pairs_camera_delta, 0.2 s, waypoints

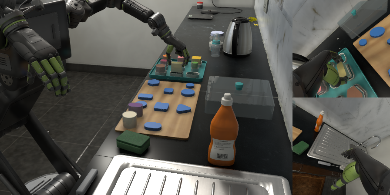R -242 -33 800, 1 90 43, 87 21 -46, 96, tips 15 -12 123, 21 106 124, 4 106 125, -13 107 122, -28 104 102. L 147 -166 1580, 2 90 44, -97 -10 24, 50, tips 15 -15 124, 23 -80 125, 6 -81 125, -10 -42 56, -22 -42 51. Base. Camera 602, -1 -90 -43

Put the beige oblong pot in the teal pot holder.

R: position x=+0 y=+0 z=+0 thumb thumb_x=+0 thumb_y=+0 thumb_z=+0 | L: position x=+0 y=+5 z=+2 grip=-15 thumb thumb_x=+1 thumb_y=-21 thumb_z=-4 index index_x=-1 index_y=+11 index_z=-1 middle middle_x=+0 middle_y=+12 middle_z=-2 ring ring_x=+0 ring_y=+0 ring_z=+1 little little_x=+1 little_y=+1 little_z=+1 | base forward=+0 left=+0 turn_left=+0.0
